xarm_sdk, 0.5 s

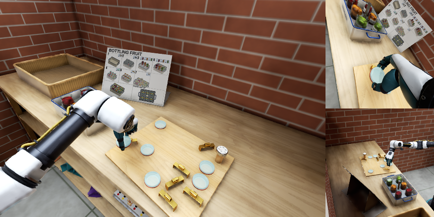R 486 -576 84, 0 0 -100, 93 37 0, 49, tips 16 14 125, 23 79 125, 6 78 125, -10 42 56, -22 41 51. Base. Camera 112 -816 525, 80 20 -56, 27 -96 4
arm.set_servo_cartesian([486.4, -576.3, 84.1, -179.9, 0.1, 111.6])
arm.set_gripper_position(437)
arm.move_thumb(15.5, 14.0, 124.6)
arm.move_index(23.4, 78.7, 125.5)
arm.move_middle(6.2, 78.1, 125.1)
arm.move_ring(-9.6, 41.7, 56.2)
arm.move_little(-21.6, 41.0, 51.2)
base.move(0.0, 0.0, 0.0)

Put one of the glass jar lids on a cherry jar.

arm.set_servo_cartesian([550.3, -487.5, 136.6, -179.8, 0.0, 109.4])
arm.set_gripper_position(306)
arm.move_thumb(16.3, 29.8, 122.6)
arm.move_index(22.7, 71.2, 124.7)
arm.move_middle(6.2, 69.8, 123.4)
arm.move_ring(-10.6, 43.6, 55.5)
arm.move_little(-21.6, 41.9, 50.4)
base.move(0.0, -0.1, 0.0)
